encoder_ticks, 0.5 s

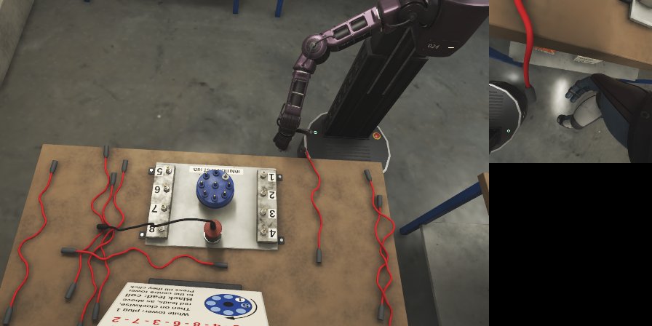R joints 9 60 -31 62 72 -63 21, 302 -465 780, -54 36 -76, 63 -42 -65, 34, tips 13 16 104, 20 62 105, 5 62 105, -8 33 56, -18 33 50. Torso joints 769. Base. Camera 1046 -740 2069, -44 7 -90, -2 100 8
2146,2733,1699,2756,2862,1328,2289,34,13,16,104,20,62,105,5,62,105,-8,33,56,-18,33,50,769,0,0,2048

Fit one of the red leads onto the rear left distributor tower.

2097,2710,1678,2903,2731,1391,2484,33,13,16,104,20,62,105,5,63,104,-8,33,55,-17,33,50,769,0,0,2048
